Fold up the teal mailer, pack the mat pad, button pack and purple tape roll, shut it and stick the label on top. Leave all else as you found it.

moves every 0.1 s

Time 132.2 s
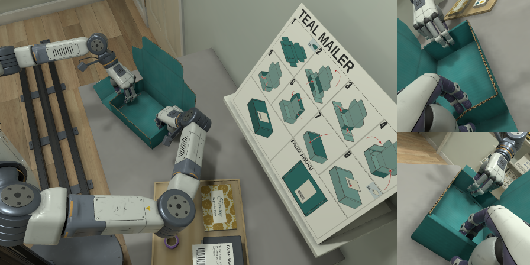C556 R472759431487598513430482569031t515524624i523570625m506570624r490543562l478540554e485703331 L429761470495600493418500557023t514472624i523435625m505433625r490458560l479460554e334714469

R499476501492500493500t500491501i500508500m500508501 L499476500t501508500i501492500m501493500r500500504e499489507
R500471501491500491500t500491500i500509500m500509500r500499501l500500503 L499470500500501500500t501517500i500483500m501483500r500500502l500500503e499486509
R495472504492501492500i500506500m500506500 L498470503498501498500t500507500i500494500m500494500r500500502
R486483510495505495500t500484500i500516500m500516500l500500502 L492479510494502492500t500515500i500485500m500486500l500500502
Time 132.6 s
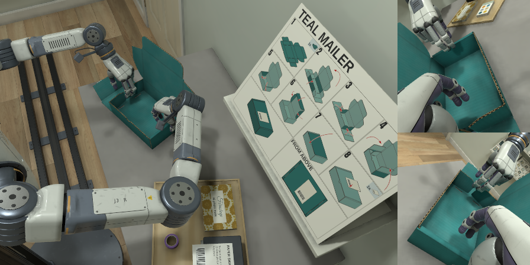C556 R471748431499600502429498571053t515513624i524581625m506581625r490541565l478539558e488692335 L428750470496600492418502557053t515487624i524419626m506419625r490459564l479461558e333709472

R477494516498508499500t501478500i500521500m500525500r500499501 L486489517491503487500t500522500i500479500m500479500r500501501
R473499519500510500500t500479499i500519499 L483494520490504485500t500523499i500476499m500476500r500501501
R474498519501510500500t500487498i500509499 L483494520490504484500t500515498
R474498519501510500500i500505499 L484494520490504484500
